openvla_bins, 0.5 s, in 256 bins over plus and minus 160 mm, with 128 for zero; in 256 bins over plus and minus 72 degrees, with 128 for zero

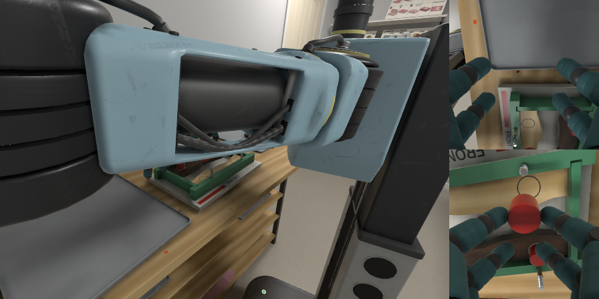R -73 2 623, -3 92 39, -72 26 -65, 25, tips 19 -20 131, 19 21 132, -19 19 131, -19 -17 131. L -173 30 438, -3 92 39, -79 -27 56, 56, tips 19 36 131, 19 -36 131, -19 -36 131, -19 36 131. Base. Camera 376, 4 -92 -39

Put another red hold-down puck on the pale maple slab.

127 146 134 128 128 128 50 128 128 128 128 128 128 128 128 128 128 128 128 128 128 128 128 128 128 128 128 128 128 128 128 128 128 128 128 128 128 128 128 128 128
